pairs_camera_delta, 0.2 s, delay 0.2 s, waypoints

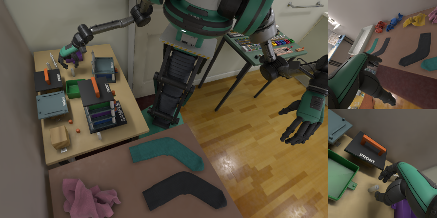R -525 -244 957, -21 58 79, -94 11 -33, 32, tips 15 23 124, 24 70 126, 6 71 125, -10 40 66, -22 39 60. L 418 57 593, -18 58 80, 31 -74 60, 96, tips 15 12 123, 21 -106 124, 4 -106 126, -13 -107 122, -28 -104 102. Base. Camera 1599, 18 -57 -80

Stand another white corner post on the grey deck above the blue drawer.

R: position x=-3 y=+8 z=+11 rotation rx=+0.0 ry=-0.7 rz=-0.4 grip=-20 thumb thumb_x=+0 thumb_y=+10 thumb_z=+0 index index_x=+0 index_y=-12 index_z=+0 middle middle_x=+0 middle_y=-12 middle_z=+0 ring ring_x=+0 ring_y=+0 ring_z=+0 little little_x=+1 little_y=+0 little_z=-1 | L: position x=+0 y=+0 z=+0 rotation rx=+0.2 ry=+0.0 rz=+0.1 thumb thumb_x=+0 thumb_y=+0 thumb_z=+0 middle middle_x=+0 middle_y=+0 middle_z=+0 | base forward=+0 left=+0 turn_left=+0.0
